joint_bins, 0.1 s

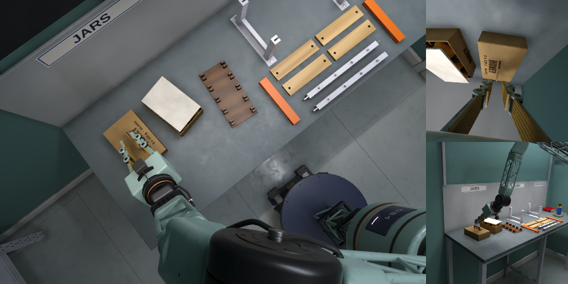R joints -42 57 111 46 -39 -12, 811 498 139, 75 6 -66, -8 100 -1, 28. Torso joints 323. Camera 577 350 1104, 8 -6 -99, -60 -80 0

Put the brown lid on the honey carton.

129 131 126 126 127 131 41 128
